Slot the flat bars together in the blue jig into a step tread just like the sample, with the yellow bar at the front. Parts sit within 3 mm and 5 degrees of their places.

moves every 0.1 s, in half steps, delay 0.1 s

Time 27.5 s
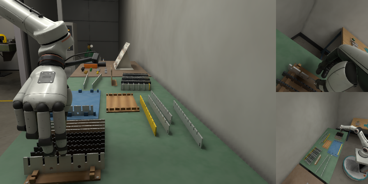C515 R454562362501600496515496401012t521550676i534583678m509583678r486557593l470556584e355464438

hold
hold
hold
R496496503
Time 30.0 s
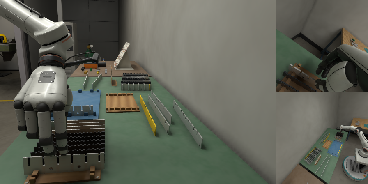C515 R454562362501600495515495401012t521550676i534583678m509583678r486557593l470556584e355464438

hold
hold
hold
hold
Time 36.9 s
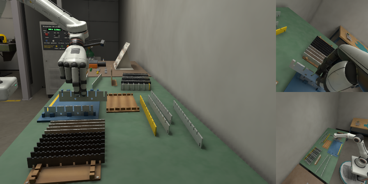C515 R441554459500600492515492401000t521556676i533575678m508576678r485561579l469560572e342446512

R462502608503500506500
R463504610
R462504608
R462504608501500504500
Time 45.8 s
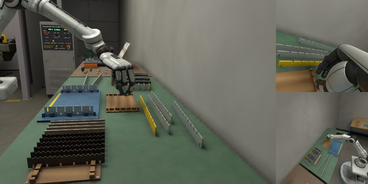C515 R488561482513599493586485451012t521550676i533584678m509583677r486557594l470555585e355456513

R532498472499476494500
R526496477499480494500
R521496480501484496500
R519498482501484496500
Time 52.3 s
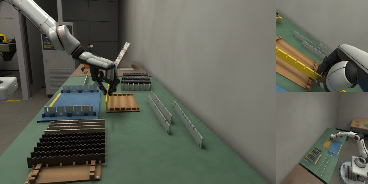C515 R464557474518598502598482513000t521557676i533577678m509577677r485560580l469560573e340447501

R390488532499498508500
R392488531501498508500
R392492531502498510500t501515495i499491497r500501499
R388494532
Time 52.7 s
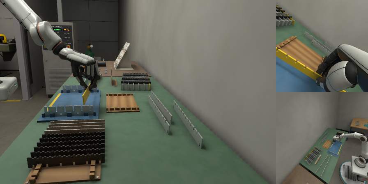C515 R441555481515599501598485514000t521557676i533577678m509577677r485560580l469560573e323437507

R390496532499498508500
R396498531499498508500
R405502527501498508500
R421506522501498508500
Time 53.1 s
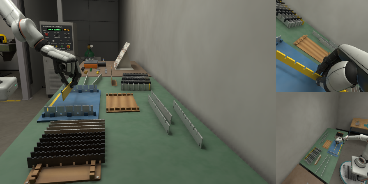C515 R418554488512599500598489514000t521556676i534576678m509577677r486561579l469560573e305432516

R444510516
R467512510
R485512505
R496506501
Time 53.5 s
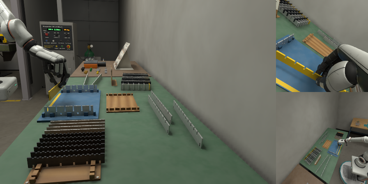C515 R405556492509600501598491515000t521556676i534576678m509577677r486561579l469560573e296431520

R500500500501500504500
hold
R500498500
hold
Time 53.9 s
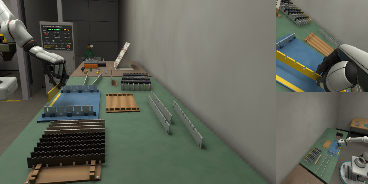C515 R404556492507600501599493515000t521556676i534576678m509577677r486561579l469560573e297431520

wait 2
R500500500
R500502500
R500500500
hold
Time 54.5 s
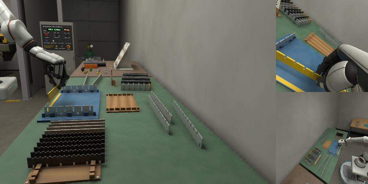C515 R405557492507600501599493515000t521556676i534576678m509577677r486561579l469560573e297431520

R500498500
R500500500502500500500
R500502500504504501500
R500506500507506505500t502515495i497491496m499493497
R500508502
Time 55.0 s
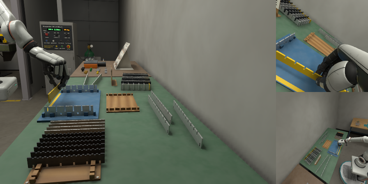C515 R405557491507600502599493513000t521556676i534576678m509577677r486561579l469560573e298431519

R500510500
R498508500
R498508500
R496506501
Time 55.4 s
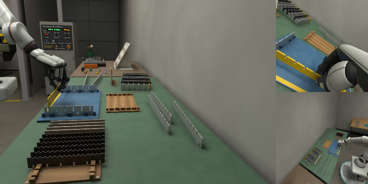C515 R405560492505600504599495512000t521556676i533576677m509577677r486561579l469560573e300431518

R492502499502500500500
R489500498
R490502500
R492502499
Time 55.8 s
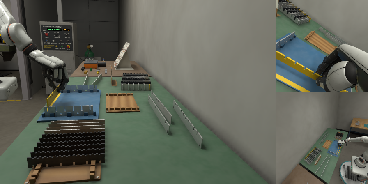C515 R403560492505600505599494512000t521556676i533576677m509577677r486561579l469560573e300431518

R494502499
R496502499
R498504498
R502504500
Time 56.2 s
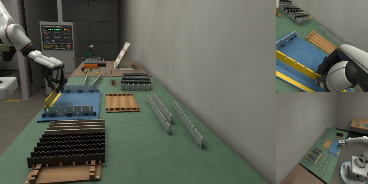C515 R402561492505600505599494512000t521556676i533576677m509577677r486561579l469560573e300431518

R506502501
R507502503
R506502501
hold
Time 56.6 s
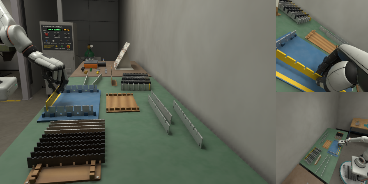C515 R403562492505600505599494512000t521556676i533576677m509577677r486561579l469560573e301431517

R498500500
R496502501
hold
hold
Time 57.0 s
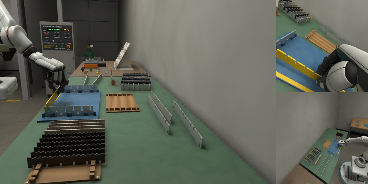C515 R403563492505600505599494512000t521556676i533576677m509577678r486561579l469560573e302431517

hold
R498486500
R498476500
R500472500
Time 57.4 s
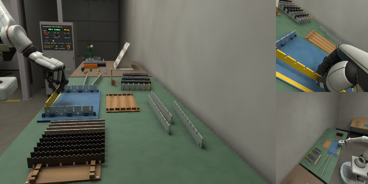C515 R403561492505600505599494512000t521556676i533576677m509577677r486561579l469560573e301431517

R500476500498500500500
R505482503492500501500
R509490506489500504500
R509496505492498503500
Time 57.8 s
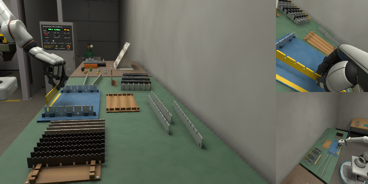C515 R404557492505600501599495512000t521556676i533576677m509577678r486561579l469560573e297431520

hold
R500498500
hold
hold
R498502500504502499500
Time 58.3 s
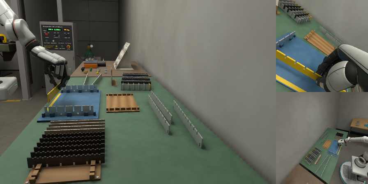C515 R405557492503600499599497513000t521556676i533576677m509577678r486561579l469560573e297431520

R500504498506504501500
R500508498
R500510500502500500500
R498512500
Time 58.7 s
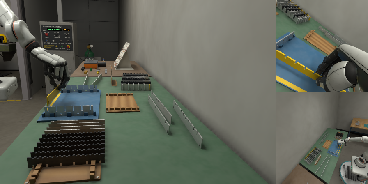C515 R405559492503600502599497511000t521556676i533576677m509577678r486561579l469560573e299431519

R498508500
R494504501
R492500499
R489500498
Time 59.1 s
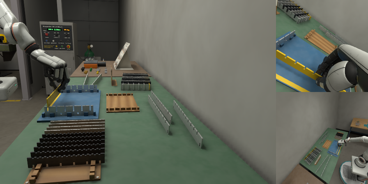C515 R404560492503600502599496511000t521556676i533576677m509577678r486561579l469560573e300431518

R490500500
R492502499
R494502499
R496504499
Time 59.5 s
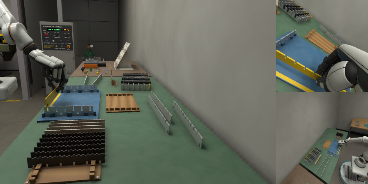C515 R402561492504600502599496511000t521556676i533576677m509577678r486561579l469560573e299431519

R500504500
R504504501
R506502501
R506502501
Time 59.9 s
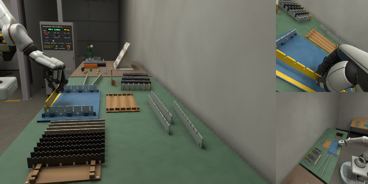C515 R403562492503600502599496511000t521556676i533576677m509577678r486561579l469560573e300431518

R504502501
R500502502
R498502500
hold
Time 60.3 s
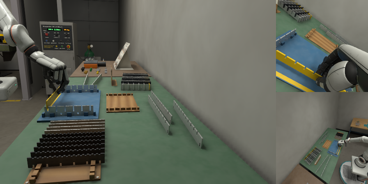C515 R403563492503600502599496511000t521556676i533576677m509577678r486561579l469560573e301431518

hold
hold
R498500500
R496504501502500498500
R496508499501500496500
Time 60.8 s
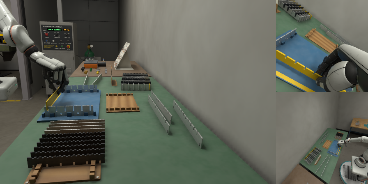C515 R403563492504600502599496511000t521556676i533576677m509577678r486561579l469560573e301431518

R496508499
R498510500
R498510500
R498506502
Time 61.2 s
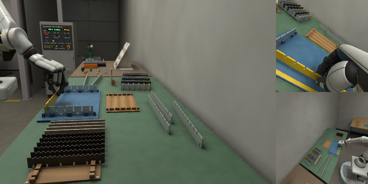C515 R403565492505600503599495511000t521556676i533576677m509577678r486561579l469560573e302431517

R499502504
R499500506
R497502507
R499504504
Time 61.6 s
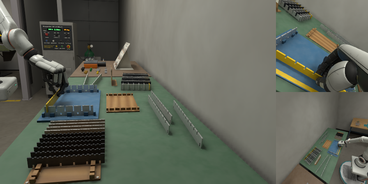C515 R403566492505600503599495511000t521556676i533576677m509577678r486561579l469560573e302431517

R500504500
R500502498
R499502496
R499504496
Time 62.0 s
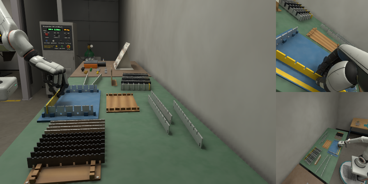C515 R403567492505600503599495511000t521556676i533576677m509577678r486561579l469560573e303431516

R500508500
R498510500
R498506500
R498502500
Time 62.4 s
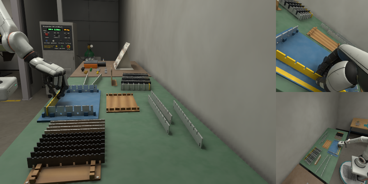C515 R403569492505600503599495511000t521556676i533576677m509577678r486561579l469560573e305432515

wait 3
R500500500t501507498i499496498m499496498
Rt500499500i500499500m500499500
Ri500501500m500501500
R498502500t500499500i500502500m500502500
Rt500499500i500502500m500503500
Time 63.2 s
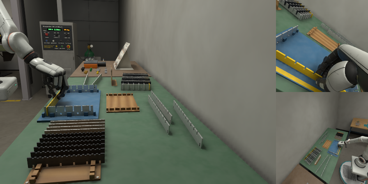C515 R403569492505600503599494511002t521554677i533577678m509578678r486561579l469560573e305432515

Rt500498500i500503500m500503500
Rt500497500i500503500m500503500
Rt500497500i500503500m500503500r500498503l500499502
R500496500i500502500r500497509l501497507
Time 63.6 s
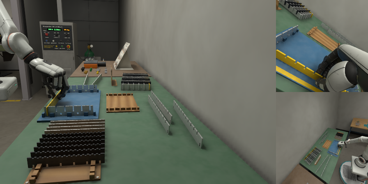C515 R402570492505600503599494511007t521552677i533580677m509581678r486561579l469560573e305432515

R500486500i500502500r500499507l500498505
R500474502t501499500r500499504l501498507
R503458504r500500503l501499505
R511448506r500501504l501498504
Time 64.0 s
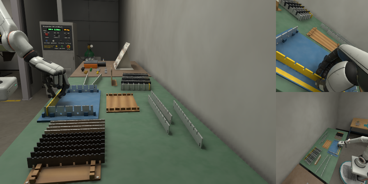C515 R403567492505600503599494511011t521550676i533583677m509583678r486558587l469557579e303431516

R538450518r500500503l501500502
R567464533r500500503l501500502
R587478543500502500500
R596484550r500499502
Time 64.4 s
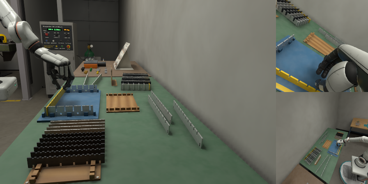C515 R411557496505600503599495511012t522550677i533583677m509583678r486558591l470556584e301431518

R599486554
R599486554500502498500r500499501
R598486558
R598486562
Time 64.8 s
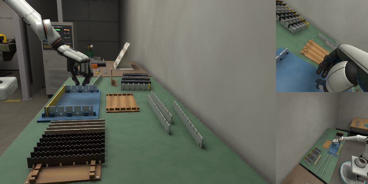C515 R432555507504600502599496510012t522550677i533583677m509583678r486557593l470556585e314433517

R591486565
R588486570499502496500
R583488577
R578488586501502496500
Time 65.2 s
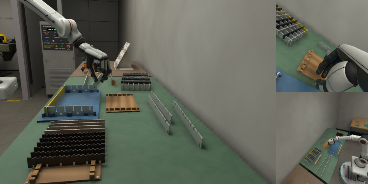C515 R452553520504600501600496509012t522550677i533583677m509583678r486557594l470556585e328438519

R565488594502502498500
R550486601500502498500
R531488606499502496500
R512488612501504496500
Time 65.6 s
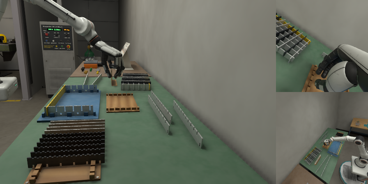C515 R467551539504600501600496507012t522550677i533583677m509583678r486557594l470556585e339443525

R492488613
R475488610500502498500
R460490605
R451490600
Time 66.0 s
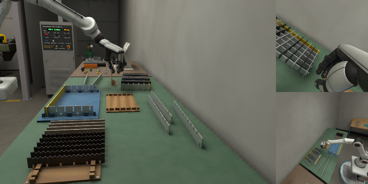C515 R467548564505600501600495505012t522550677i533583677m509583678r486557594l470556585e339444533

R442488598500502500500
R436490595
R433496589
R433504581
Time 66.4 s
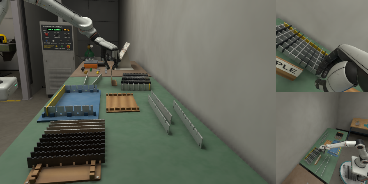C515 R455546585506600500600494504012t522550677i533583677m509583678r486557594l470556585e332442540

R431520579500502502500
R431536579
R432546575
R433550571
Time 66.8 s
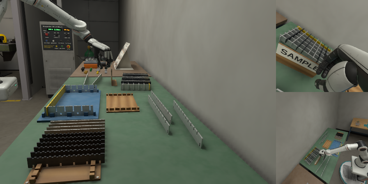C515 R441550603506600500600494503012t522550677i533583677m509583678r486557594l470556585e328441545

R443546559502500502500
R455542545
R472532525
R486522511500500502500
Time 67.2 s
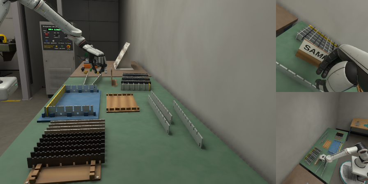C515 R430560617506600500600494503012t522550677i533583677m509583678r486557594l470556585e327443552

R494510503
hold
hold
hold
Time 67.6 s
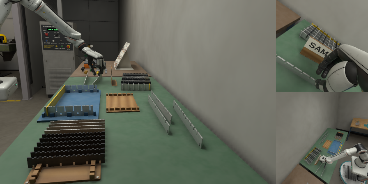C515 R428564619505600500600495502012t522550677i533583677m509583678r486557594l470556585e328444554

hold
hold
R499496496
R499496494
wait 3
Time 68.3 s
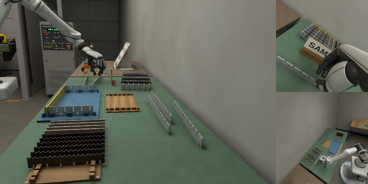C515 R428564618505600500600495503012t522550677i533583677m509583678r486557594l470556585e328444553

R499514496
R501530496
R501534496
R499524496502500498500
R497518496
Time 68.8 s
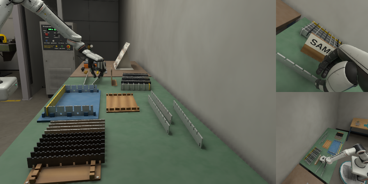C515 R428569618505600500600495503012t522550677i533583677m509583678r486557594l470556585e330446555

R498516498
R500512498
R500506498t500502500i501499501m500497500
R500502498t500505500i501497501m500495500
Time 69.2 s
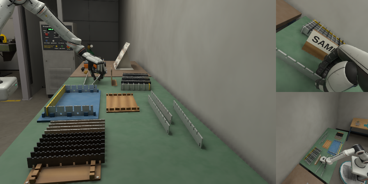C515 R428573618505600500600495502012t522550677i533583677m509583678r486557594l470556585e331447556

R498502498i500496500m500495500
Rt500504500i500494500m500495500
Rt500504500i500494500m500495500
Rt500499500i500494500m500499500
